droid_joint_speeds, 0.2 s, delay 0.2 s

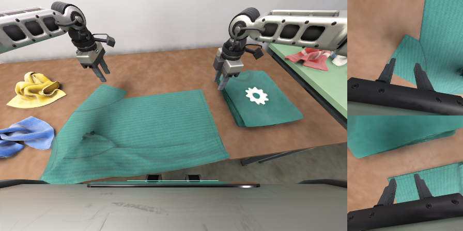R joints 95 40 -103 91 -87 80 -48, 489 -193 915, 0 0 -100, -99 -14 0, 42. L joints 91 45 -97 72 -88 84 -63, 538 308 916, 0 0 -100, -100 0 0, 44. Torso joints 401. Base. Head 0 58. Camera 109 0 1260, 53 0 -85, 0 -100 0

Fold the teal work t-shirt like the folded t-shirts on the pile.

[-0.04, 0.00, 0.01, 0.00, -0.03, -0.01, 0.01, 0.61, -0.03, 0.00, 0.01, 0.00, -0.02, -0.01, 0.00, 0.60, -0.011, 0.000, 0.000, 0.00, 0.00, 0.00]
